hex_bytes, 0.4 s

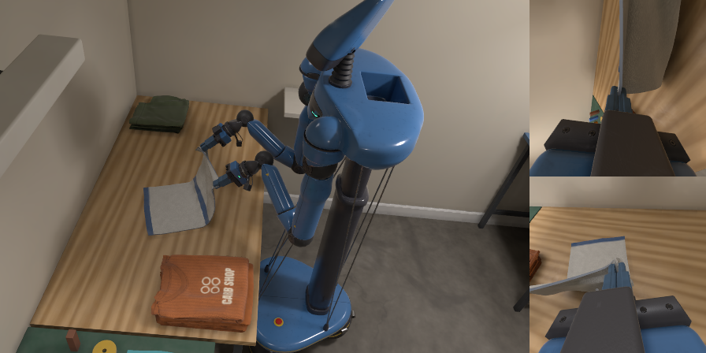R -147 1247 1579, -77 59 -25, -31 0 95, 5. L -71 1247 1344, -81 59 -7, 59 81 5, 3. Base. Camera 1479, 7 66 75, 100 -10 0

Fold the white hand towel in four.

7AB8017FC8097E7809EE380C8547F87DD815813FFF800800800
